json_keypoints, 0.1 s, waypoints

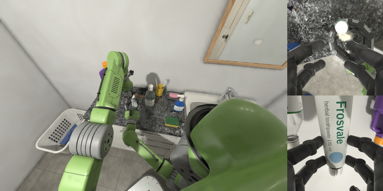R 547 -261 961, 81 -58 9, 59 81 -9, 32, tips 18 -23 146, 18 25 146, -18 22 146, -18 -21 146. L 540 -215 1057, 14 -12 -98, -90 -42 -8, 32, tips 18 24 147, 18 -24 146, -18 -24 146, -18 24 146. Camera 100 -47 1518, 58 -39 -71, -56 -83 0
{"right": {"points": [449.8, -191.4, 949.9, 531.6, -282.1, 963.0, 562.3, -240.0, 958.6], "thumb": [18.5, -23.2, 145.8], "index": [18.4, 25.1, 146.0], "middle": [-18.4, 21.9, 146.0], "ring": [-18.4, -21.0, 145.7]}, "left": {"points": [522.9, -200.8, 1175.2, 516.3, -226.5, 1055.3, 563.6, -204.5, 1059.4], "thumb": [18.4, 24.3, 146.6], "index": [18.4, -24.0, 146.5], "middle": [-18.4, -24.0, 146.5], "ring": [-18.4, 24.0, 146.5]}}

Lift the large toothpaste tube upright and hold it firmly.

{"right": {"points": [450.5, -188.7, 945.3, 530.8, -277.2, 967.2, 554.5, -248.0, 965.8], "thumb": [18.4, 1.0, 135.2], "index": [18.4, -9.9, 130.2], "middle": [-18.4, -12.4, 128.7], "ring": [-18.4, 12.2, 129.2]}, "left": {"points": [516.9, -226.3, 1168.5, 510.4, -253.2, 1048.9, 558.5, -233.4, 1053.2], "thumb": [18.4, 24.5, 146.7], "index": [18.4, -24.1, 146.2], "middle": [-18.4, -24.1, 146.2], "ring": [-18.4, 24.1, 146.2]}}
